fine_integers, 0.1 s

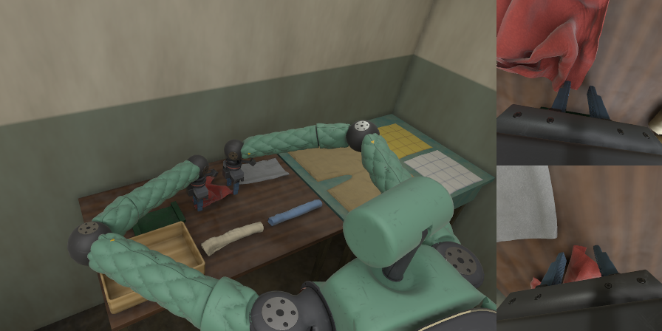R 865 75 30, 0 0 -100, -99 -15 0, 53. L 806 246 25, 0 0 -100, -99 -15 0, 32. Camera -224 486 1073, 72 -32 -62, -35 -93 7
86514,7483,2992,-23787,20478,-58,5274,80554,24574,2474,23783,-20508,-58,3237

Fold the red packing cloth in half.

86495,7619,1859,-23780,20459,-66,5274,80619,24537,1467,23800,-20530,-19,3237
